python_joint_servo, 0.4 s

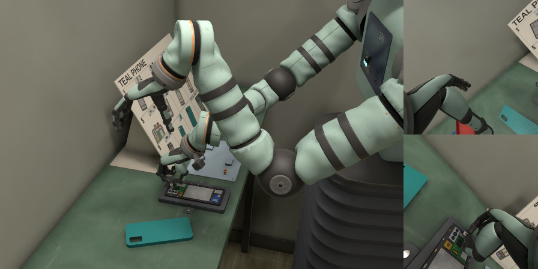R joints 48 1 -52 65 30 -96 103, 516 31 26, -1 -1 -100, 97 -23 0, 0, tips 15 30 91, 16 46 92, 5 37 56. L joints 47 7 4 105 61 -146 67, 535 189 284, 0 0 -100, -100 0 0, 81, tips 13 10 103, 18 -89 104, 3 -90 105. Torso joints 356. Base. Camera 346 899 695, 9 -86 -51, -99 -11 1
right.servo_j([0.833, 0.024, -0.905, 1.141, 0.531, -1.667, 1.795])
right.gripper.move(0.000)
right.move_thumb(0.015, 0.030, 0.091)
right.move_index(0.016, 0.046, 0.092)
right.move_middle(0.005, 0.037, 0.056)
left.servo_j([0.818, 0.117, 0.072, 1.829, 1.060, -2.541, 1.173])
left.gripper.move(0.081)
left.move_thumb(0.013, 0.010, 0.103)
left.move_index(0.018, -0.089, 0.104)
left.move_middle(0.003, -0.090, 0.105)
torso.move(0.356)
base.move(0.000, 0.000, 0.000)

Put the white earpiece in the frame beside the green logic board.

right.servo_j([0.834, 0.015, -0.915, 1.110, 0.513, -1.635, 1.800])
right.move_thumb(0.016, 0.037, 0.087)
right.move_index(0.017, 0.040, 0.088)
right.move_middle(0.005, 0.038, 0.053)
left.servo_j([0.818, 0.117, 0.073, 1.828, 1.061, -2.539, 1.172])
